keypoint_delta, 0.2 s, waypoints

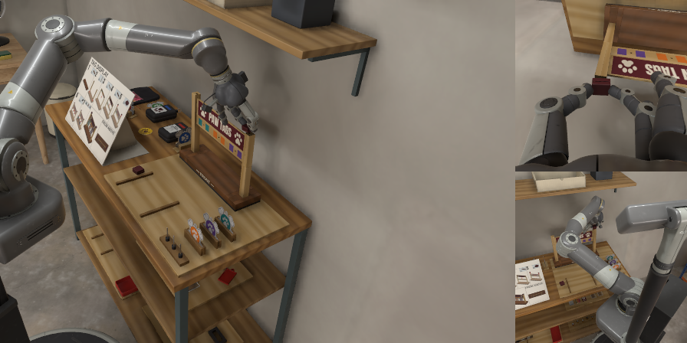R 29 610 1148, 46 87 19, -59 14 79, 26, tips 0 -26 176, 30 93 177, 0 23 178, -30 94 177. Base. Camera 937, 6 57 82, 99 -10 0

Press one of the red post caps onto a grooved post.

R499500500493502511509498489t500510497i500500500m500483494r500498501 B500500500
